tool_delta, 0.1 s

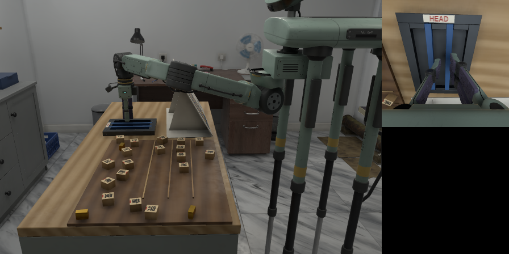R -281 454 1346, -1 100 0, -7 0 100, 20. Base. Camera 508, 0 35 94, 100 0 0

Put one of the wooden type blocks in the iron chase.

R502458480500500489522 B500500500
